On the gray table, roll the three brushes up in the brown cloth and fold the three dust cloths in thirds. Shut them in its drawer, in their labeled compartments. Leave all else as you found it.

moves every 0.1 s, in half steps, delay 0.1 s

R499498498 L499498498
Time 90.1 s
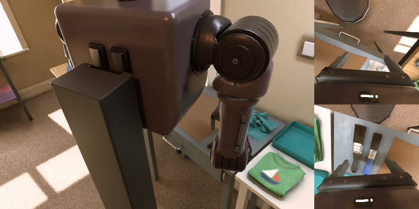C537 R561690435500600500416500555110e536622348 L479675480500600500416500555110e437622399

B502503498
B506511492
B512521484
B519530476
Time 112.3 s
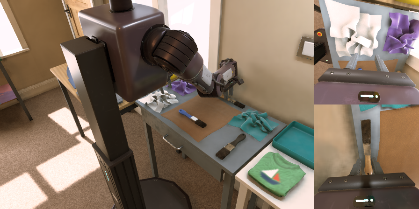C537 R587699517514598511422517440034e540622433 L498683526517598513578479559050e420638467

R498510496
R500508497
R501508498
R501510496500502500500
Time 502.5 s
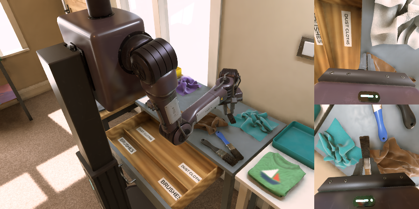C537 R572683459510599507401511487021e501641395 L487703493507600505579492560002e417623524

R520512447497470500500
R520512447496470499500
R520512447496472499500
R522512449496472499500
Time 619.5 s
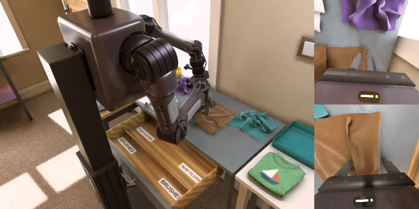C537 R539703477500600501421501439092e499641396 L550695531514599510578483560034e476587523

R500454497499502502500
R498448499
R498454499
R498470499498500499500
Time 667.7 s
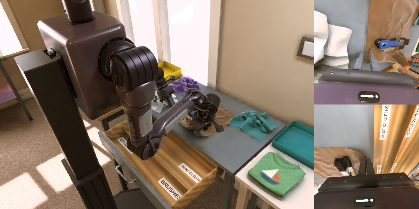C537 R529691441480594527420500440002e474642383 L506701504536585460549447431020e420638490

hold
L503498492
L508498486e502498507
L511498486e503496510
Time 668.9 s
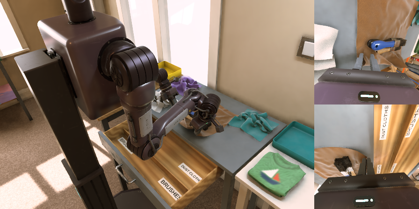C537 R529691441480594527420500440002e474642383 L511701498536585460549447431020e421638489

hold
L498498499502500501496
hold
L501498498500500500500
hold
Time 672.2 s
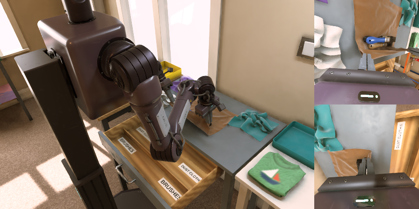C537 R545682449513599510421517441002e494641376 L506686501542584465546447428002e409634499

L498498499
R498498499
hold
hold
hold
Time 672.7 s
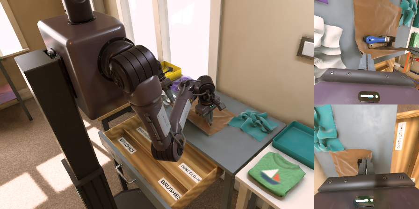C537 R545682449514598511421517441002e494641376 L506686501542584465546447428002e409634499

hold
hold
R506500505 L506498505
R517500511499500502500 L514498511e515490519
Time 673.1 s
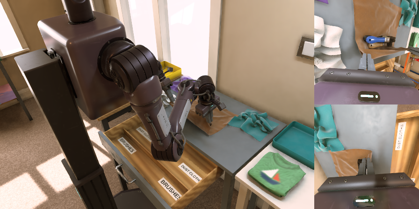C537 R546682449514598511421517441002e494641376 L506686501542584465546447428002e409634499

R522500514 L517498513e516486525
R522502514499500502500 L516500515e516488522
R517502513499500502500 L516500512e517488521
R519500512 L516498512503500500500e517488521
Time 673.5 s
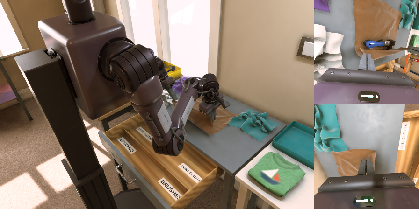C537 R550683452512599509421515440002e495640381 L510686504541584465545447428002e412632503

R519500512500500500500 L516498512e518486519
R519502512499500502500 L514500511e521486519
R517506513499500502500 L514504511499500502500e521486519
R517512513499500502500 L514508511e524486518
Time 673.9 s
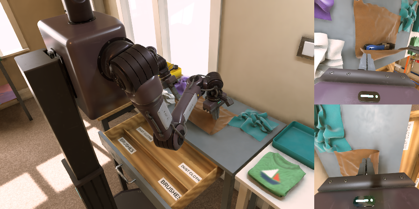C537 R555684456511599508421514440002e496639389 L514687508541584465546448428002e416629508

R517514513499500502500 L514508511499500502500e525486517
R517516511499500502500 L513510513499500502500e526486512
R517514511499500502500 L514510511499500502500e528488509
R517514511499500502500 L513510510499500502500
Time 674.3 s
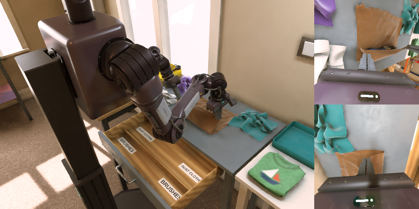C537 R559687459509599507421512440002e496638394 L517689510540584464546448428002e419627510

R512516507498500503500 L509512504498500503500
R506518505498500503500 L504512501498500503500
R506520502496500502500 L502512501498500503500
R506520502 L502512501498500503500
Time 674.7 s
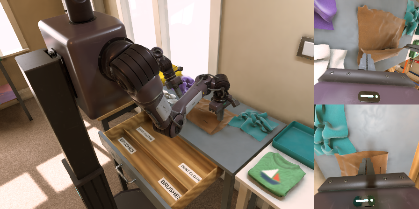C537 R562692461506600504421508440002e496636401 L519692512538585462548447430002e425625511

R506520502498500503500 L503512500498500503500
R503520502 L501514498498500503500
R498520496498500503500 L500514500
R490524490496500505500 L497514498
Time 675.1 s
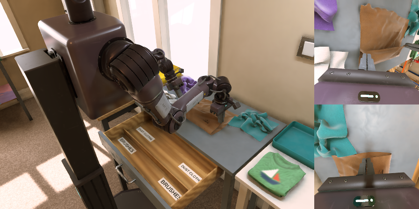C537 R562696462504600503421505440002e496634404 L520695512536585461548447430002e427624511

R488524489496500505500e501500498 L495514494
R487524490496500505500e502502494 L495512494
R492514491e502500497 L496506495
Re503498502
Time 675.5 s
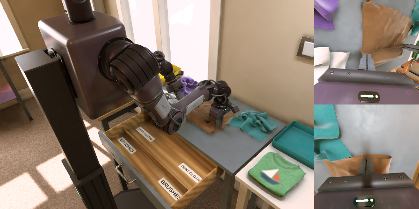C537 R560702460501600500420500439002e496635403 L519698512536585461548447430002e427625510

hold
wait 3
R500498497500500500510 L498498499500500500514
L498498499500500500512
hold
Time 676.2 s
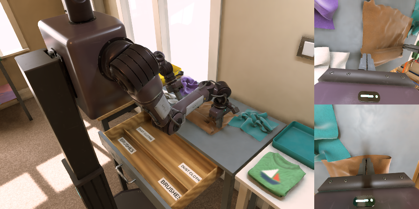C537 R560702460501600500420500439002e496635403 L519699512536585461549447430002e427625510

hold
hold
hold
hold
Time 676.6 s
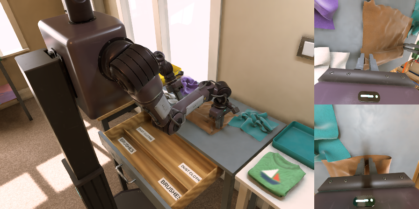C537 R560702460501600500420500439012e496635403 L519698512536585461549447430014e427625510

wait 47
R506498489 L495496504
R513496483502500501500 L489494512
R515496481 L486494515
R513494483 L486492515500498503500
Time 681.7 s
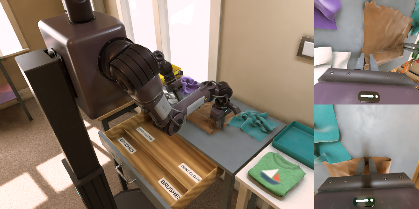C537 R562702458500600500420500439012e496635402 L518698513536585461549447430014e427624511

R512482491502502497500 L494486511504490508500
R509468502505502494500 L504476505507482513500
R506462505505500494500 L506472502509480514500
R505464504505500494500 L506472502511478516500
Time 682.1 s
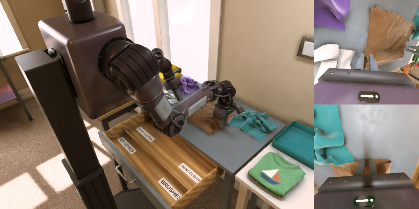C537 R565698457502600502420503440012e497636400 L517695516534588465556452433014e426624512

R506464505506500492500 L504474501509478517500
R506464505505500494500 L506474502509480514500
R503478502502500497500 L503484500506488509500
R501492498
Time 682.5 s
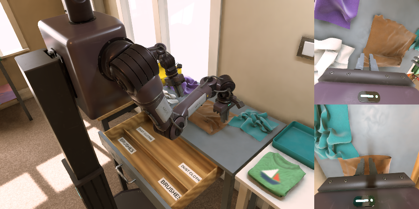C537 R566690458507600506420509440012e497636398 L518690517528593477572464440014e428623512

R498498499 L498498499
hold
B501500500
B507500500
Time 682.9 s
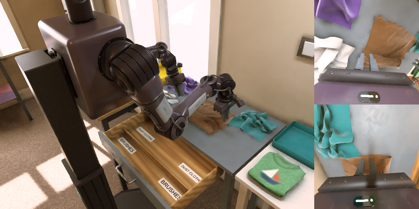C537 R566689458508600506420510440012e497636398 L519689517527594478573465441014e429623512

B517500500
B527499500
B531499501
B528499501
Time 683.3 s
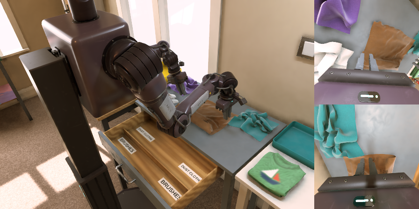C537 R571689462508599506420510440012e503636402 L523689521527594478573465441014e434623516

B518500500
R492492491501500498500
hold
hold
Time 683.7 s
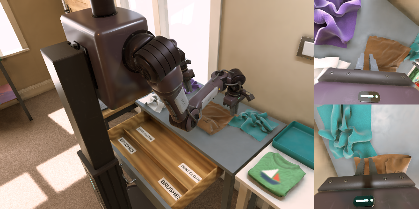C537 R579690468508600506421510440012e509637406 L531689527527594478573465441014e440623521

hold
hold
hold
hold
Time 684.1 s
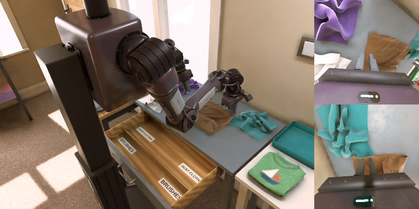C537 R578689467508599506421510440012e509636406 L530689526527594478573465441014e440623521

hold
hold
hold
R502500504500500500522 L507500500500486503520
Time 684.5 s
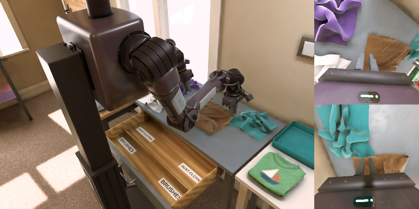C537 R578689467508599506421510440012e509637406 L530689526527594478573465441014e440623521

R506500509501500498500 L516500502500472507500
R507498510 L519498502500466507500
R504498508501500498500 L517498501500466507500
R504498508 L514500501501466508500
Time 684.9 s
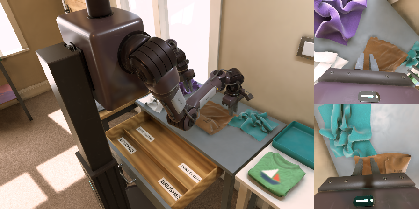C537 R579689469509599507421511440029e509636408 L533689527527595482583468455022e442623519

R504500508501500498500 L514498501501466508500
R506500509 L514498501500466507500
R506498509501500498500 L516498502501466506500
R506498509 L516498502502466507500
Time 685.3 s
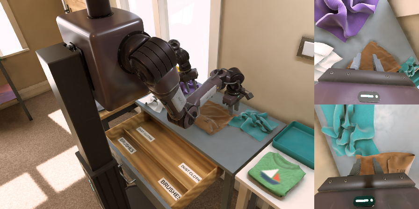C537 R581690472510599507421512440034e510635410 L537690528524596490595474481034e447623517

R504500508501500498500 L514498501501466508500
R504498508 L514500501500466507500
R506498509501500498500 L514500501500466507500
R506502512502500497500 L514502501501466506500
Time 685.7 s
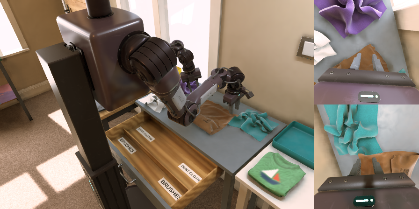C537 R582690474511599508421513440034e511634413 L541690528521598496598480507034e452623514

R506506512 L515506504503466502500
R509508512501500498500 L515508504503466502500
R507508513501500498500 L513508503503466502500
R507508513502500497500 L514508501503466502500
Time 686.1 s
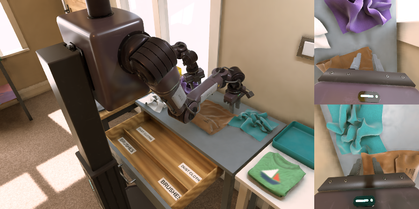C537 R584691477512599509421515440034e511633415 L544691529518598501594482529034e455623512

R507508513 L513508503503466502500
R507508513501500498500 L515506504504464501500
R509506512 L513506503504466501500
R504504508501500498500 L507504500502480501500
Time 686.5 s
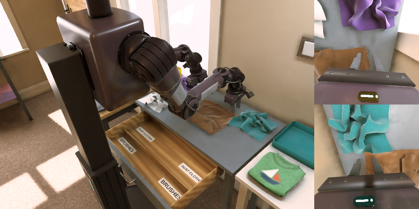C537 R586694481513599510421517441034e512630419 L548694530515598509581483555034e459623509

hold
hold
hold
R498498496 L497498498
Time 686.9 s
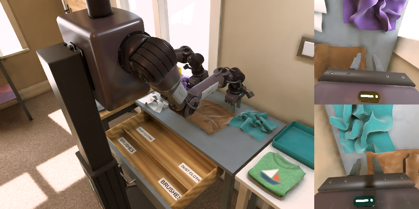C537 R586694482514599510421517441034e512630419 L549694531514599510578483560034e459622509

hold
R498508496498500503500 L498508496498500503500
R498522496493500510500 L495522496493500510500
R498532499489500514500 L496532495489500514500
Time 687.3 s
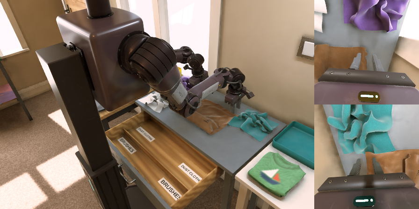C537 R586696481512599509421515440034e512630419 L548696530512599509579485560034e460622509

R498536499488500516500 L495536494489502517500
R497528498490500513500 L493528492492502514500
hold
hold
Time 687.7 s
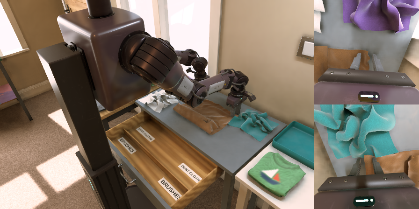C537 R587703481501600501420502440034e520622425 L548703530501600501580498560034e471614507

R494496495
hold
hold
hold
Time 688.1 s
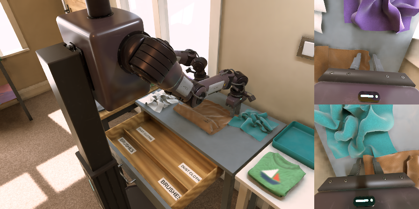C537 R586703481502600501420502440034e520623425 L548703530501600502580498560034e470614507

R500496497
R500496497
hold
hold
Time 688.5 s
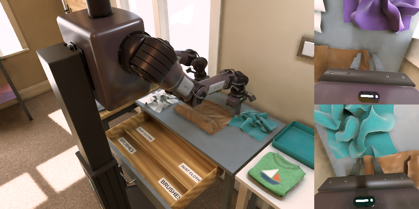C537 R586703481502600501420502440034e520623425 L548703530501600502580498560034e471614507

hold
L497500498
R497500498 L497502498
R497502498 L497502498
R497502498 L497502498
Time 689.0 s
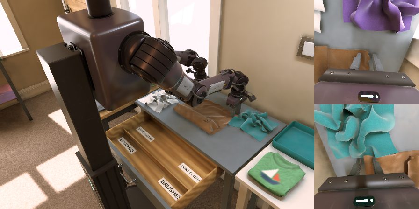C537 R586703481502600501420502440034e520622425 L548703530501600502580498560034e471614507

L496502499
R497500498 L494502498
hold
R498502499 L494504498
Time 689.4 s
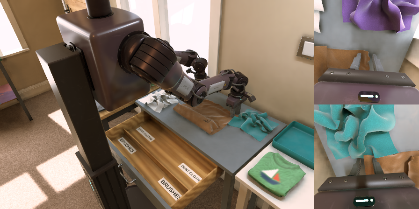C537 R586704481502600501420502440034e521622425 L548704530501600502580498560034e471613507

hold
hold
R498500496500500500497 L497504498500500500497
R498500496500500500508
